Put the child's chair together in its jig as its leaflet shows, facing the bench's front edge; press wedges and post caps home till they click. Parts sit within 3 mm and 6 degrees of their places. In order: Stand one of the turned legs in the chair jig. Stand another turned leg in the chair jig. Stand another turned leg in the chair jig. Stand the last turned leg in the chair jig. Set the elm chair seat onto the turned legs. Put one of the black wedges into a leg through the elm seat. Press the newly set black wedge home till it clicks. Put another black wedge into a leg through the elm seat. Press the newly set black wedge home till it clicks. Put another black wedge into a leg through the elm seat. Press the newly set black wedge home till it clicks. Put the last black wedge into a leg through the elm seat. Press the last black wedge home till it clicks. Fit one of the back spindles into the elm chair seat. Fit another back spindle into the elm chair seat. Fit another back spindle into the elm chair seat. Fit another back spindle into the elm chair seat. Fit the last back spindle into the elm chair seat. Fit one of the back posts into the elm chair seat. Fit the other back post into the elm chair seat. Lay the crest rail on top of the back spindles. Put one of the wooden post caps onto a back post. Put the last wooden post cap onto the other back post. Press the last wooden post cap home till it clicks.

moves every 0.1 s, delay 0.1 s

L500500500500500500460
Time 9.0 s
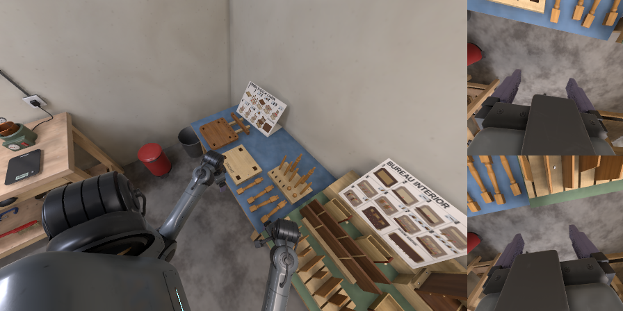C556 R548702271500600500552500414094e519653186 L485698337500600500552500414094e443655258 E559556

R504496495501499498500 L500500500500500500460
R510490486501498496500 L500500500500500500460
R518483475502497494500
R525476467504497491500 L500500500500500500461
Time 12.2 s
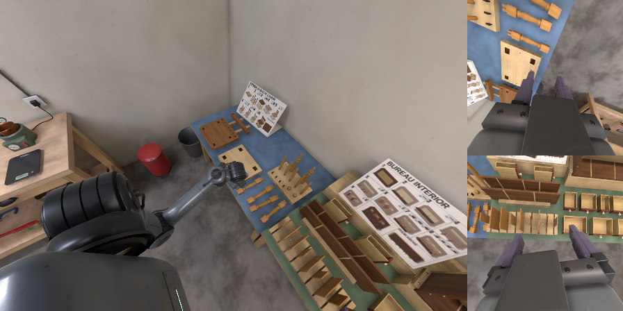C556 R592657211553580528566483427094e497654151 L513703337506597522416517449044e438655273 E559556

L519526461504576511500e489495524
L507529456502574511500e489494523
L493530455500569512500e490494522
L482529459498562512500e492494519
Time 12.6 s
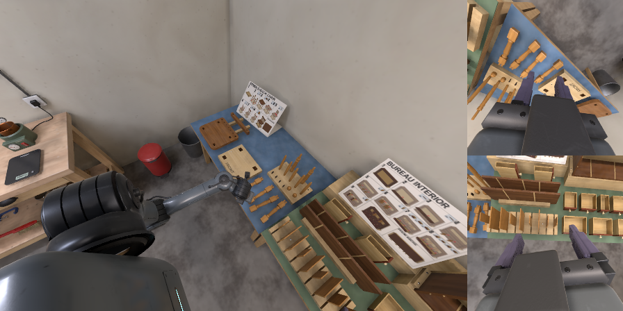C556 R592657211552580528566483427094e497654151 L520714319512598517417501556044e433653285 E559556

L475526464495555511500e494494517
L472521471494546510500e495494514
L474516479495535508500e496496511
L479511485496524506500
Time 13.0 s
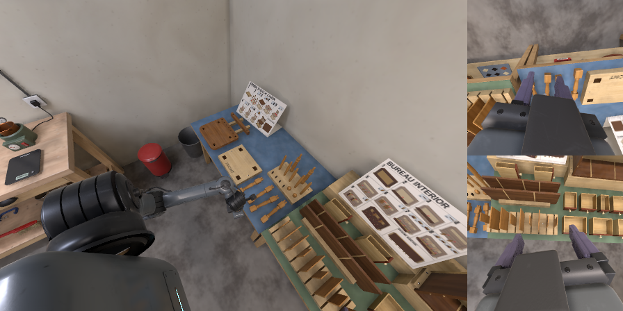C556 R592657211553580529566483427094e497654151 L509725305504600504481497598044e430650294 E559556

L487506492497514504500
L496502497
R501500500
hold
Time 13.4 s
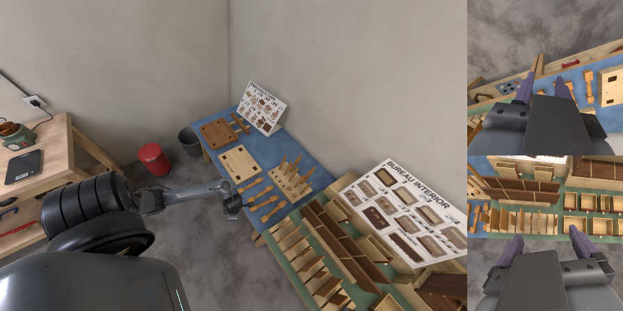C556 R592656211553580529566483427094e497654151 L504727302500600500499500600044e429649296 E559556

hold
hold
B504499503
B512498508
L501500501 B522496515
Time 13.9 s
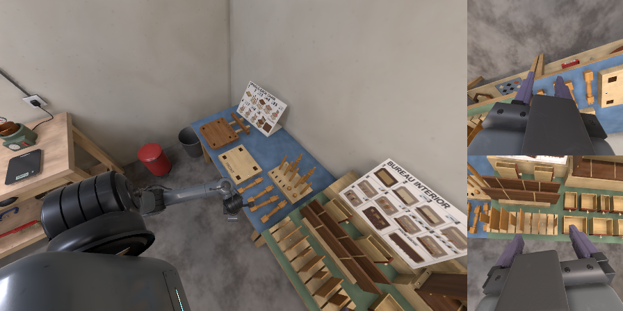C556 R592657211552580528566483427094e497654151 L504727302500600500499500600044e429649296 E559556

B531495521
B538493526
B545492530
B551492534
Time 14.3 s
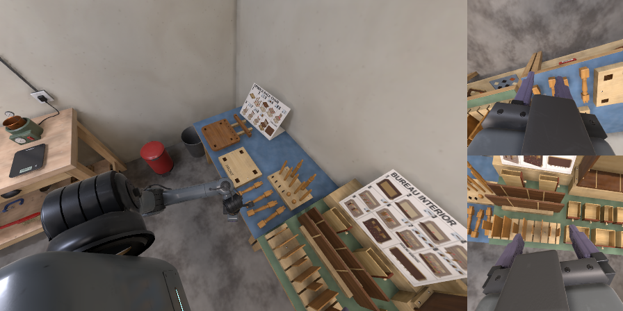C556 R592656211553580528566483427094e497654151 L504727302500600500499500600044e429649296 E559556

B557491538
B561491542
B564490544
B567490545
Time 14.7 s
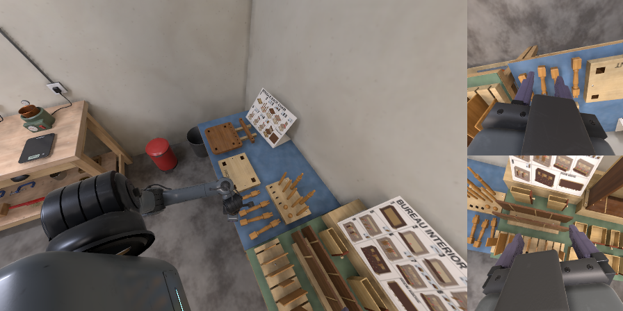C556 R593656211553580528566482427094e497654151 L504727302500600500499500600044e429649296 E559556

B568490546
B568490546
B566490545
B564490544
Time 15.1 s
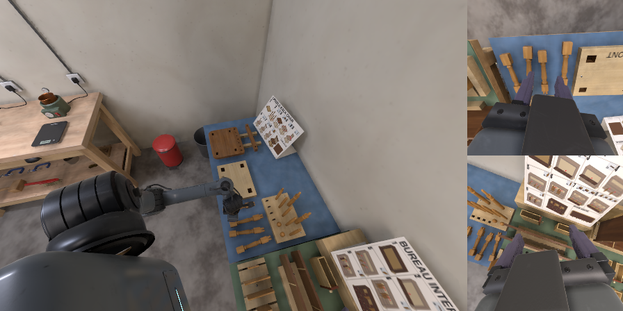C556 R593656211553580528566482427094e497654151 L504727302500600500499500600044e429649296 E559556

B560491541
B556492538
B550492534
B543492530
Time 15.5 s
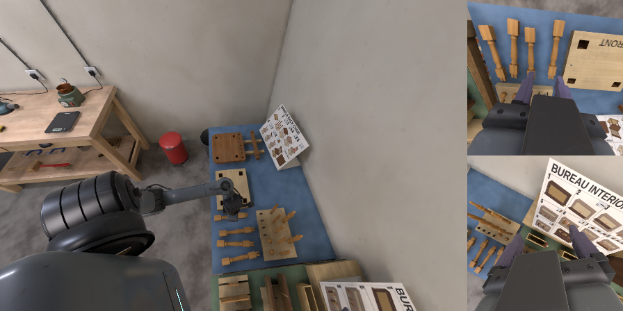C556 R593656211553580528566482427094e500654152 L504727302500600500499500600044e430649296 E559556

B536494525
B529495519
B520496514
B511498508
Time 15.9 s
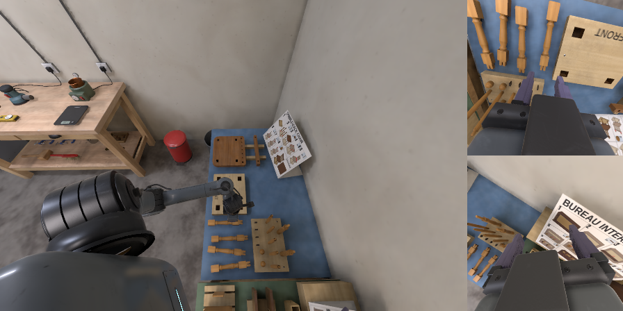C556 R593656211553580528566483427094e497654151 L504727302500600500499500600044e429649296 E559556

hold
hold
hold
hold
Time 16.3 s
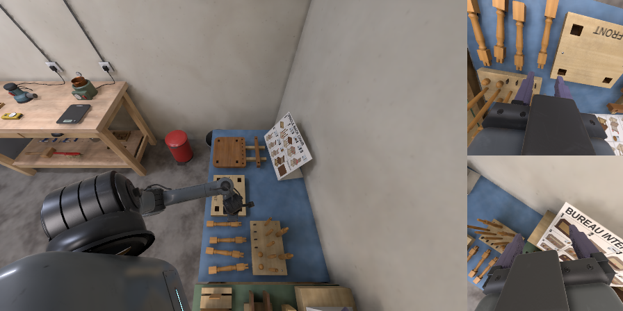C556 R592656211552580528566483427094e497654151 L504727302500600500499500600044e429649296 E559556

hold
hold
hold
R500503500e500503500 L500503500e500503500
R500510500e500510500 L500510500e500510500
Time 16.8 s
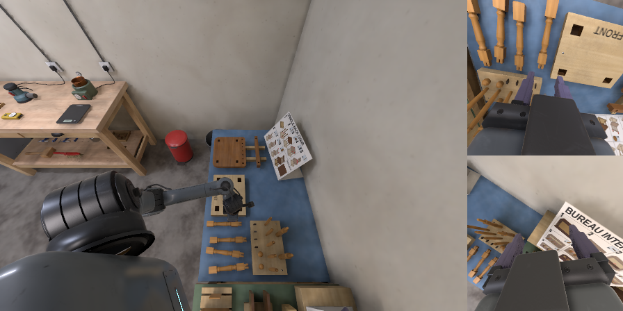C556 R593656211553580529566483427094e497654151 L504727302500600500499500600044e429649296 E559556

R500517500e500517500 L500517500e500517500
R500523500e500520497 L500523500e499520501
R500526500e500520495 L500526500e499520502
R500524500e500520496 L500525499e499520502
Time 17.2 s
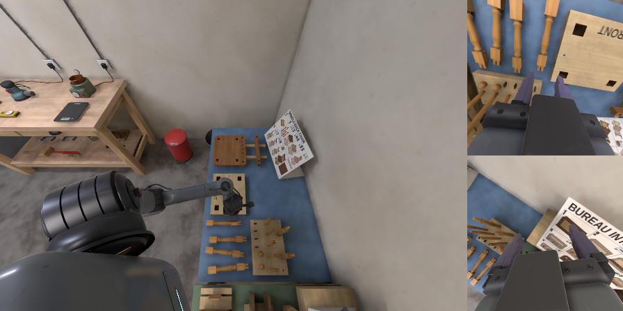C556 R593657211553580528566483427094e497654150 L504728302500600500499500600044e429649296 E559556

R500520500e500520500 L500521499e499520500
R500520500e500520501 L500519500e500520500
R500520500e500520501 L500519500e500520500
R500520500e500520500 L500519500e500520500
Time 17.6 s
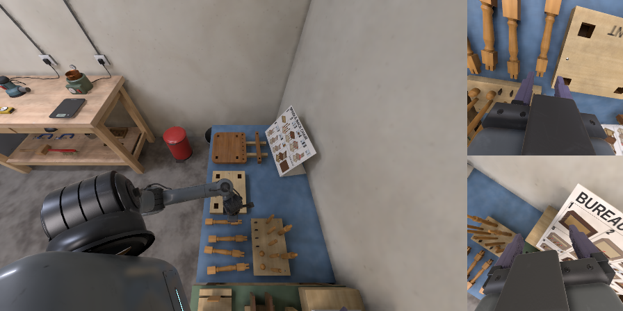C556 R593658211553580529566483427094e497654150 L504729302500600500499500600044e429649297 E559556

R500519500e500520501 L500519500e500520499
R500515500e500521504 L500516500e501521498
R500508500e501517507 L500509500e502517497
hold
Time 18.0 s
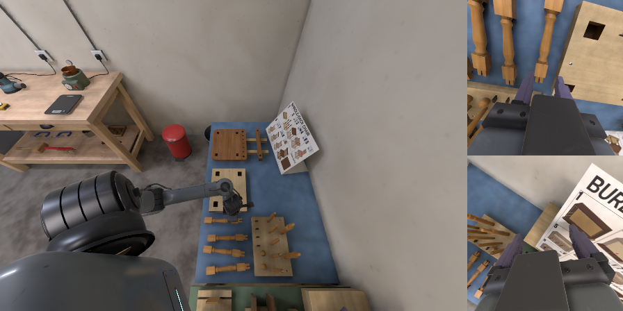C556 R593657211553580528566483427094e497654150 L504728302500600500499500600044e429649296 E559556

hold
hold
hold
hold
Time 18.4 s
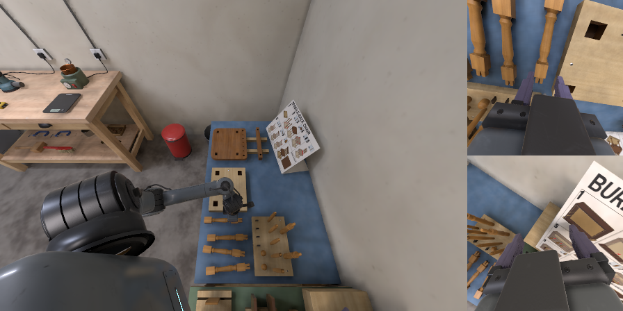C556 R593656211553580529566483427094e497654152 L504727302500600500499500600044e429649296 E559556

E491500
E471501
E451503
E447503
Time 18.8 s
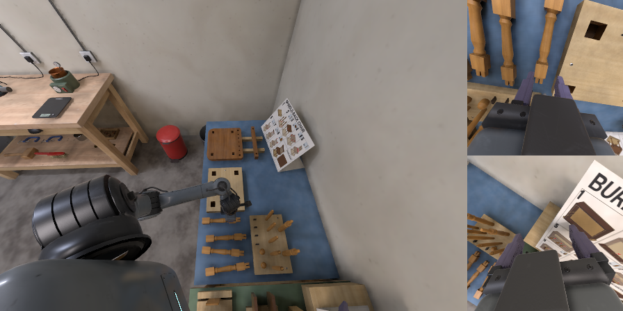C556 R594656217551580532571483432094e502654151 L500727302500600500492500600044e425649291 E555556

E463502
hold
hold
hold
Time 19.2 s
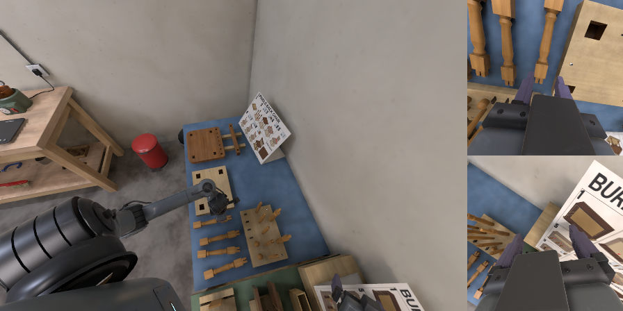C557 R595656231545580539581483444094e515654152 L489727300500600500477500597044e417649277 E546557

hold
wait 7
L504511498
L507522496500501500500
L507531495
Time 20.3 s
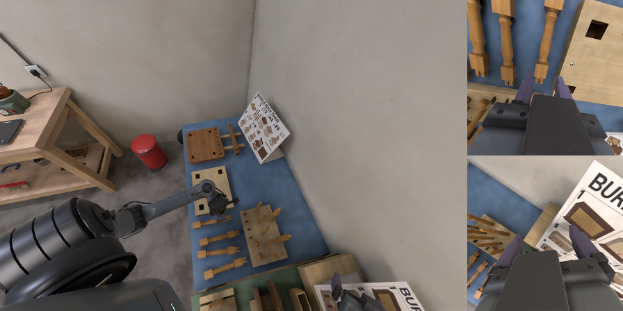C557 R595656231545580540581483444094e515654152 L489729300500600500476500597044e416649278 E546557

L506534496
L503529499
L500520500500501499500
L500510500
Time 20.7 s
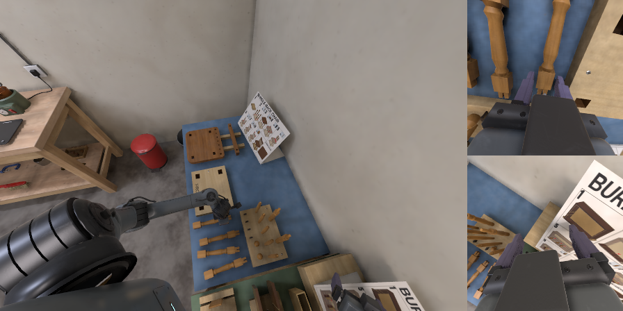C557 R595656231545580540581483444094e515654152 L491742298499600500477500597044e418648282 E546557

L500503500
hold
hold
L499500500500500500460
L500500500500500500460
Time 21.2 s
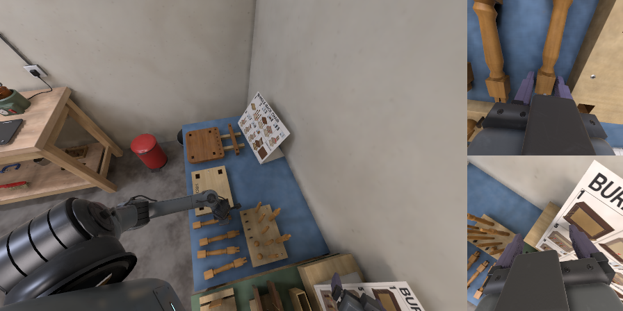C557 R595656231545580540581483444094e515654152 L491745298500600500478500598044e418648283 E546557

L500500500500500500460
hold
hold
L500500500500500500463
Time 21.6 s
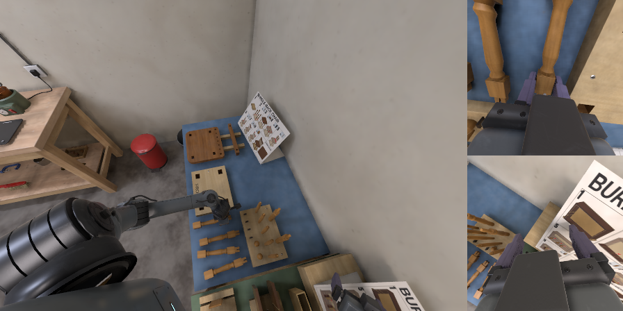C557 R595656231545580540581483444094e515654152 L491745298500600500478500598032e418648283 E546557

hold
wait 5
L499487499501500499500e492499494
L498473499501500496500e483497492
L496459500502500492500e471491494
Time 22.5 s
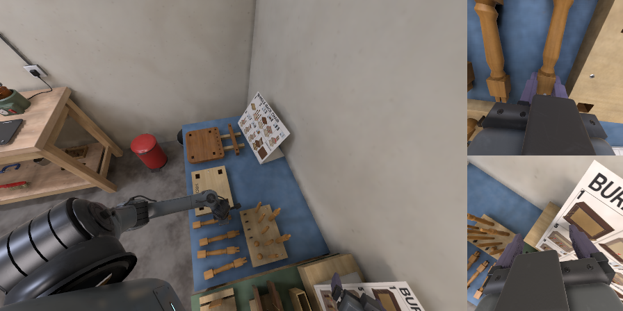C557 R595656231545580540581483444094e515654152 L491743298501600500478500598031e417648282 E546557

L495449502503500487500e459484497
L495452502504500480500e445471500
L496460503505500474500e438460500
L498464504506500471500e441456496
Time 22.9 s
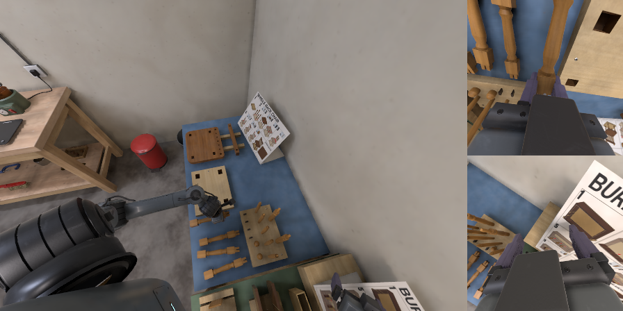C557 R595656231545580540581483444094e515654152 L489723299521598505478500597031e399640280 E546557

L498466506507500470500e451458490
L496467513507500470500e460463487
L493468521508500470500e470468487
L489470533508499471500e479475491
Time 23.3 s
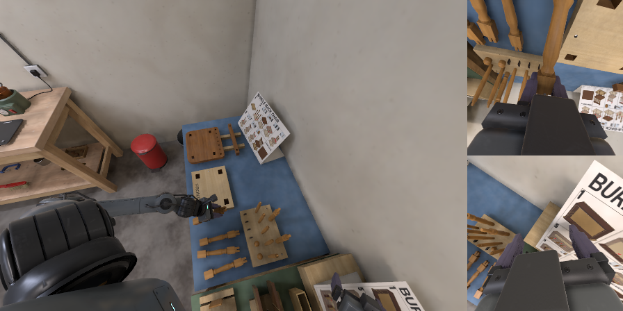C557 R595656231545580540581483444094e515654152 L488708301560579513478501598031e377622277 E546557

L485473544507499472500e488484496
L482479552506500475500e496494502
L481485557505500478500
L482488559505500481500
